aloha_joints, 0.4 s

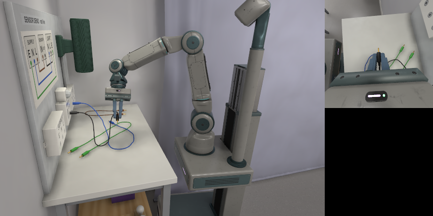R joints 16 7 8 110 36 70 -119, 474 65 152, 3 56 -82, 99 8 9, 12. Torso joints 359. Base. Camera 412 929 507, -15 -93 -35, -99 14 3
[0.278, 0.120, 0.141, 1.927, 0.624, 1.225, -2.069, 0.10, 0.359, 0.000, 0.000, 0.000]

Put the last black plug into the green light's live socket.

[0.375, 0.105, 0.037, 1.892, 0.723, 1.108, -1.901, 0.00, 0.359, 0.000, 0.000, 0.000]
